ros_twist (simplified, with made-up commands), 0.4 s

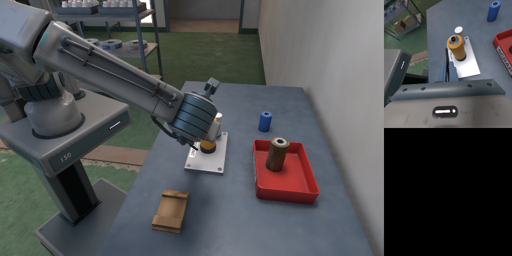R 523 131 162, -40 64 -66, 92 27 -29, 5. Camera 792 -283 523, -45 67 -59, 84 54 -3

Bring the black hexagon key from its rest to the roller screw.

twist: {linear: {x: 0.001, y: 0.225, z: 0.123}, angular: {x: 0.00, y: 1.26, z: 0.07}}
gripper: {position: 0.000}
